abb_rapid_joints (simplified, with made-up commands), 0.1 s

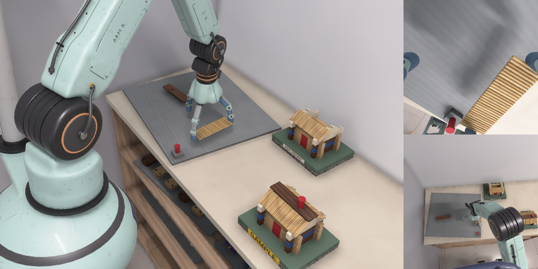R joints -18 35 112 2 26 103, 425 160 71, 0 5 -100, 6 -100 -5, 140, tips 0 -76 147, 68 40 145, -68 39 145. Torso joints 306. Base. Camera -150 -672 828, 44 65 -63, 83 -56 0
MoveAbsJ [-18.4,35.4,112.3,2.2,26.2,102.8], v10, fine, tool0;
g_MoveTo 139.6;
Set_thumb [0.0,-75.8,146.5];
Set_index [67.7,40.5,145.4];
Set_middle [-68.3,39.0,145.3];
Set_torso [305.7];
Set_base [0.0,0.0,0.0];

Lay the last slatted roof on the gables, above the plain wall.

MoveAbsJ [-16.2,32.8,109.2,2.3,33.0,92.7], v300, fine, tool0;
g_MoveTo 123.9;
Set_thumb [0.0,-76.2,146.0];
Set_index [60.2,36.9,148.4];
Set_middle [-60.3,36.1,148.2];
